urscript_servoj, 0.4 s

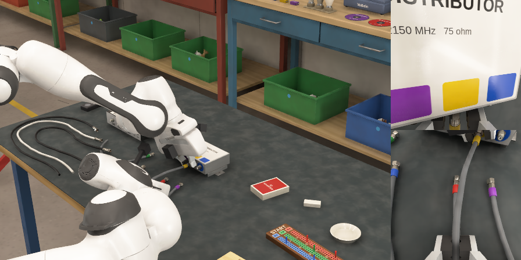R joints 162 -82 -105 98 -138 47 -103, 655 126 36, 69 40 -60, 50 -86 0, 6. L joints 17 45 -6 84 27 34 7, 817 178 38, 27 -25 -93, 20 -93 31, 21. Camera 49 -1336 968, 42 80 -44, 88 -48 -3
servoj([2.8258, -1.4381, -1.8389, 1.7023, -2.4083, 0.8136, -1.8058]) # right
rq_move(235) # right
servoj([0.3013, 0.7913, -0.1037, 1.4671, 0.4695, 0.5960, 0.1299]) # left
rq_move(189) # left

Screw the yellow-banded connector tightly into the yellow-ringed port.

servoj([2.8275, -1.4400, -1.8398, 1.6981, -2.4118, 0.8112, -1.8053]) # right
rq_move(244) # right
servoj([0.2483, 0.7855, -0.0441, 1.4807, 0.5337, 0.5737, 0.0611]) # left
rq_move(233) # left
